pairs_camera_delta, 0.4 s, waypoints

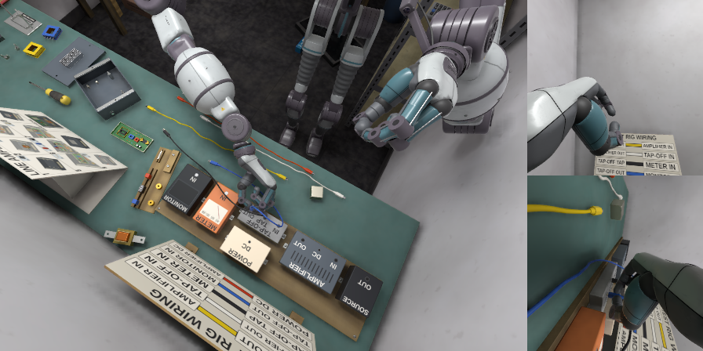R -37 106 794, -32 94 14, 93 34 -12, 0, tips 23 44 133, 27 69 136, 9 56 78. L 146 -56 384, -72 61 32, 2 -45 89, 5, tips 24 -40 133, 27 -77 135, 8 -54 93. Base. Camera 1650, 3 -33 -94

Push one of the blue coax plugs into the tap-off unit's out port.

R: position x=+0 y=+3 z=+11 rotation rx=+0.1 ry=+0.2 rz=+0.0 grip=+1 thumb thumb_x=+5 thumb_y=+14 thumb_z=-7 index index_x=+3 index_y=-14 index_z=-9 middle middle_x=+0 middle_y=+0 middle_z=+0 | L: position x=+0 y=+0 z=+0 grip=+1 thumb thumb_x=+0 thumb_y=+1 thumb_z=+0 index index_x=+0 index_y=+0 index_z=+0 middle middle_x=+1 middle_y=+0 middle_z=+0
